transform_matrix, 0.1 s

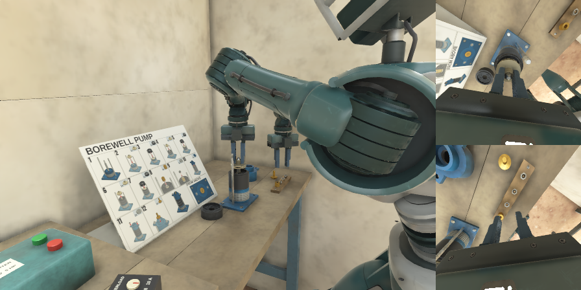R 355 -347 100, 1 -2 -100, -71 -71 1, 31. L 446 -148 157, 1 0 -100, -94 -35 0, 17. Base. Camera 37 639 410, 52 -83 -22, -85 -52 -3
right matrix: 0.705 -0.709 0.007 0.355 -0.709 -0.705 -0.015 -0.347 0.016 0.005 -1.000 0.100; gripper: 0.031
left matrix: 0.353 -0.935 0.007 0.446 -0.935 -0.353 -0.004 -0.148 0.006 -0.005 -1.000 0.157; gripper: 0.017
base: 0.000 0.000 0.000

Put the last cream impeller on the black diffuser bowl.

right matrix: 0.705 -0.709 0.008 0.355 -0.709 -0.705 -0.015 -0.347 0.017 0.005 -1.000 0.100
left matrix: 0.353 -0.936 0.007 0.445 -0.936 -0.353 -0.003 -0.148 0.006 -0.006 -1.000 0.144; gripper: 0.000
